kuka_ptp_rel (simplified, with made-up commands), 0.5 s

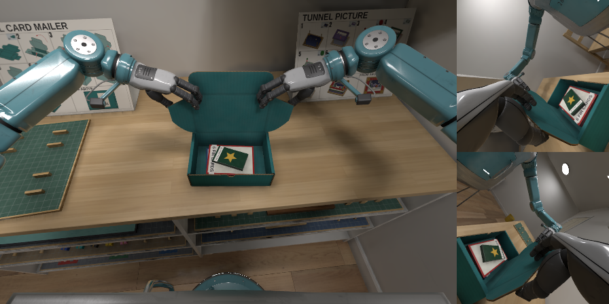R joints 74 40 -62 76 125 -68 -85, 547 -121 189, 17 43 -89, -24 89 38, 61, tips 14 9 124, 21 84 125, 5 85 126. L joints 71 39 -58 78 122 -67 -84, 545 112 188, 19 -45 -88, 24 88 -40, 52, tips 14 -13 124, 21 -80 125, 4 -81 125. Torso joints 294. Base. Head 0 54. Camera 146 0 539, 58 0 -81, 0 -100 0

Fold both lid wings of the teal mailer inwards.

R: PTP_REL {A1 -6.27, A2 10.78, A3 -0.92, A4 21.59, A5 -9.40, A6 26.40, A7 20.21}
R: GRIP(60.3)
R: SET_thumb({thumb_x 1.0, thumb_y 0.9, thumb_z -0.3})
L: PTP_REL {A1 -5.68, A2 10.42, A3 -2.26, A4 21.93, A5 -13.22, A6 27.08, A7 25.36}
L: GRIP(61.9)
L: SET_thumb({thumb_x -0.1, thumb_y 3.7, thumb_z -0.1})
L: SET_index({index_x 0.0, index_y -1.3, index_z 0.0})
L: SET_middle({middle_x -0.9, middle_y -2.1, middle_z 0.0})
